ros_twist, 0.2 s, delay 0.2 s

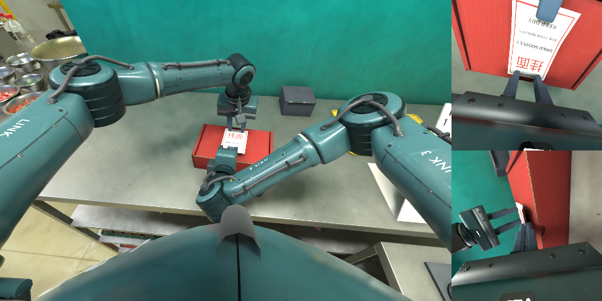R 465 3 81, 93 -13 -35, -35 4 -94, 0. L 570 -10 79, 14 -1 -99, 13 99 1, 30. Base. Head 3 49. Camera 107 4 499, 65 3 -76, 5 -100 0

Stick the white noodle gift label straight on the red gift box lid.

right_twist: {linear: {x: -0.003, y: -0.002, z: 0.007}, angular: {x: 0.01, y: -0.01, z: -0.01}}
right_gripper: {position: 0.010}
left_twist: {linear: {x: 0.000, y: 0.000, z: 0.000}, angular: {x: 0.00, y: 0.00, z: 0.00}}
left_gripper: {position: 0.030}
cmd_vel: {linear: {x: 0.000, y: 0.000}, angular: {z: 0.00}}
head: {pan: 0.00, tilt: 0.00}
